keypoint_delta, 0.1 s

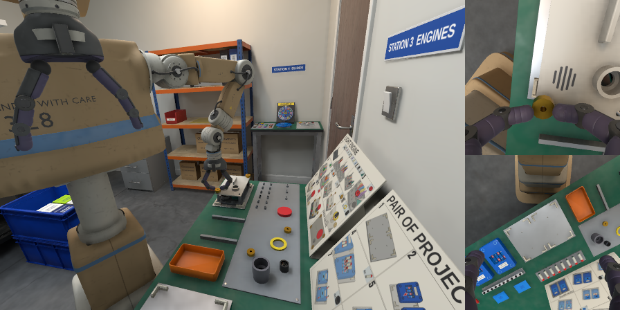R -227 59 319, 0 100 0, 75 0 66, 126, tips 0 -74 146, 0 74 147. L -92 439 785, 0 100 0, 100 0 -9, 18, tips 0 18 130, 0 -16 131. Base. Camera 1287, -2 34 94, 100 7 0

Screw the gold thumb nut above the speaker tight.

R500500501500500499500500499 L500500500483501491518501509t500492495i500513493 B500500500
